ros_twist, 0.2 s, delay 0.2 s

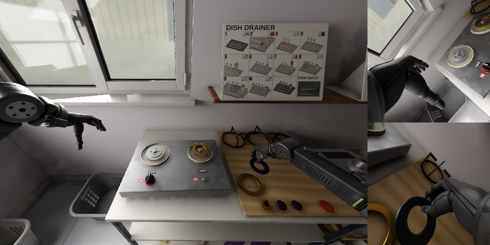R 636 -244 857, -1 0 -100, 95 31 -1, 12, tips 12 27 104, 21 51 105, 5 51 105, -9 36 47, -18 35 43. L 387 416 1086, 0 0 -100, -100 0 0, 81, tips 13 10 103, 18 -89 104, 3 -90 105, -11 -90 102, -24 -88 86. Base. Camera 139 21 1375, 80 19 -56, 23 -97 0

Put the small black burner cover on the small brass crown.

right_twist: {linear: {x: 0.019, y: 0.226, z: 0.043}, angular: {x: 0.00, y: 0.00, z: 0.06}}
right_gripper: {position: 0.000}
right_thumb: {thumb_x: 0.000, thumb_y: 0.000, thumb_z: 0.000}
right_index: {index_x: 0.000, index_y: 0.000, index_z: 0.000}
right_middle: {middle_x: 0.000, middle_y: 0.000, middle_z: 0.000}
right_ring: {ring_x: 0.000, ring_y: 0.000, ring_z: 0.000}
right_little: {little_x: 0.000, little_y: 0.000, little_z: 0.000}
left_twist: {linear: {x: 0.000, y: 0.002, z: -0.001}, angular: {x: 0.00, y: 0.00, z: 0.00}}
left_gripper: {position: 0.081}
left_thumb: {thumb_x: 0.000, thumb_y: 0.000, thumb_z: 0.000}
left_index: {index_x: 0.000, index_y: 0.000, index_z: 0.000}
left_middle: {middle_x: 0.000, middle_y: 0.000, middle_z: 0.000}
left_ring: {ring_x: 0.000, ring_y: 0.000, ring_z: 0.000}
left_little: {little_x: 0.000, little_y: 0.000, little_z: 0.000}
cmd_vel: {linear: {x: 0.000, y: 0.000}, angular: {z: 0.00}}
